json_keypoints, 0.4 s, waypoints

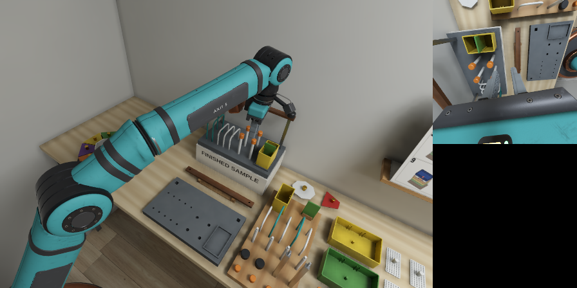R 643 -591 293, 0 2 -100, -95 30 0, 26. Base. Camera 45 -512 764, 73 5 -68, 13 -99 7
{"arm": {"points": [643.1, -593.8, 412.9, 665.6, -598.0, 292.9, 621.3, -584.0, 293.0]}, "base": [0.0, 0.0, 0.000]}

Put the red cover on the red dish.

{"arm": {"points": [644.3, -610.9, 412.6, 665.7, -618.4, 292.5, 622.0, -602.8, 292.7]}}
